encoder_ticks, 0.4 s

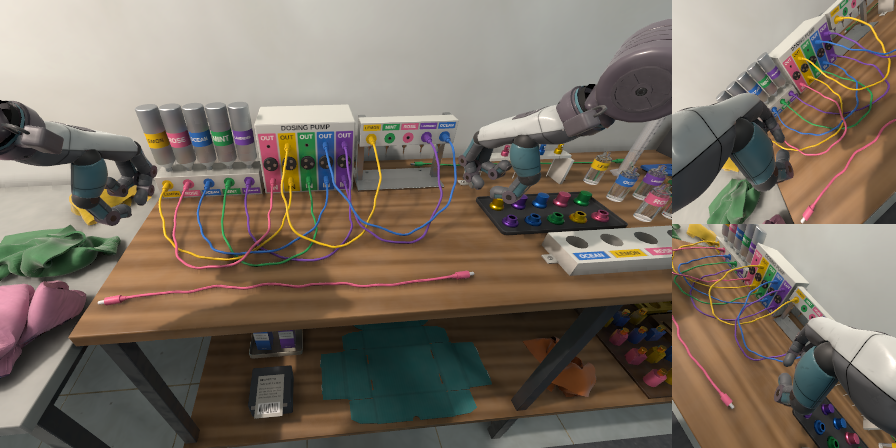R joints 149 73 -107 118 83 -56 23, 706 -313 952, 5 -1 -100, 90 42 4, 5, tips 24 40 133, 27 76 135, 8 54 93. L joints 143 72 -98 123 72 -63 41, 695 289 956, 6 2 -100, -97 25 -5, 5, tips 24 -40 133, 27 -76 135, 9 -54 93. Torso joints 285. Base. Head -5 38. Camera 262 -7 1247, 78 -6 -62, -8 -100 0
3744,2883,835,3393,2988,1415,2309,5,24,40,133,27,76,135,8,54,93,3673,2868,928,3451,2867,1331,2520,5,24,-40,133,27,-76,135,9,-54,93,285,0,0,2048,1996,2482

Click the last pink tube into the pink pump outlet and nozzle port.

3721,2910,825,3490,2842,1349,2569,5,24,41,133,27,77,135,9,54,94,3668,2963,895,3508,2790,1273,2656,5,24,-40,133,27,-76,135,9,-54,93,286,0,0,2048,1996,2482
